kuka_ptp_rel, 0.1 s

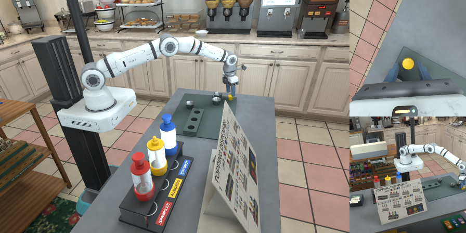R joints -35 70 45 1 57 -1, 688 448 57, 11 9 -99, 58 -81 -1, 50. Torso joints 546. Base. Camera 799 -819 690, -31 78 -54, 94 33 -6

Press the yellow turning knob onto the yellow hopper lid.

PTP_REL {A1 0.00, A2 0.76, A3 -0.20, A4 -0.01, A5 -0.56, A6 -0.01}
